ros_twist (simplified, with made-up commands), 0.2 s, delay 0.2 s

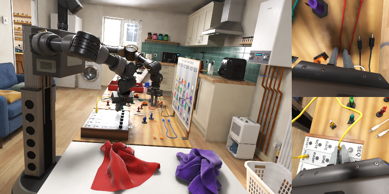R 477 -170 866, -28 47 -84, 86 50 0, 9. L 665 210 812, 0 0 -100, 94 -35 0, 18. Base. Camera 715 -1257 1215, -8 97 -23, 99 10 10

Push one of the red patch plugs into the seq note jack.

right_twist: {linear: {x: 0.000, y: 0.000, z: 0.000}, angular: {x: 0.00, y: 0.00, z: 0.00}}
right_gripper: {position: 0.000}
left_twist: {linear: {x: 0.000, y: 0.000, z: 0.000}, angular: {x: 0.00, y: 0.00, z: 0.00}}
left_gripper: {position: 0.000}
cmd_vel: {linear: {x: 0.000, y: 0.000}, angular: {z: 0.00}}
